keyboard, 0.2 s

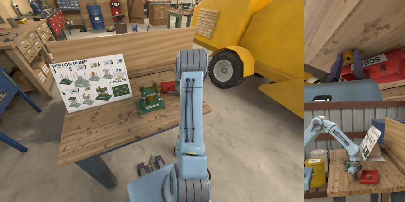R 190 553 655, 0 100 0, -99 0 15, 27. Base. Camera 573, 0 69 73, 100 0 0

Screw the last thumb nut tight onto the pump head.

> r30 x8
